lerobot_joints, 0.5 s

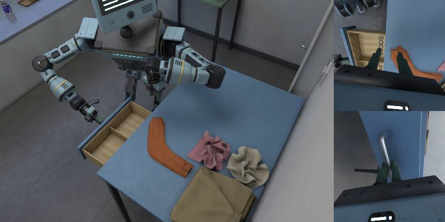R joints 101 57 -113 114 -126 -9 -85, 456 -113 702, 34 86 -38, 15 35 92, 12. L joints 128 51 -74 133 105 -102 54, 372 201 930, 1 0 -100, 50 87 0, 42. Torso joints 307. Base. Camera 1282 486 1962, -62 -15 -77, -21 98 -3
{"right_j1.pos": 101.4, "right_j2.pos": 57.5, "right_j3.pos": -112.8, "right_j4.pos": 113.6, "right_j5.pos": -126.3, "right_j6.pos": -8.7, "right_j7.pos": -85.1, "right_grip.pos": 11, "left_j1.pos": 127.7, "left_j2.pos": 51.5, "left_j3.pos": -73.9, "left_j4.pos": 133.2, "left_j5.pos": 105.1, "left_j6.pos": -102.0, "left_j7.pos": 53.6, "left_grip.pos": 39, "t1.pos": 306.9, "forward.pos": 0.0, "left.pos": 0.0, "turn_left.pos": 0.0}

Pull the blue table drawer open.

{"right_j1.pos": 103.8, "right_j2.pos": 59.5, "right_j3.pos": -116.4, "right_j4.pos": 114.3, "right_j5.pos": -127.8, "right_j6.pos": -10.6, "right_j7.pos": -83.4, "right_grip.pos": 0, "left_j1.pos": 127.8, "left_j2.pos": 51.4, "left_j3.pos": -73.9, "left_j4.pos": 133.2, "left_j5.pos": 105.1, "left_j6.pos": -102.0, "left_j7.pos": 53.7, "left_grip.pos": 39, "t1.pos": 306.9, "forward.pos": 0.1, "left.pos": -0.2, "turn_left.pos": 0.0}
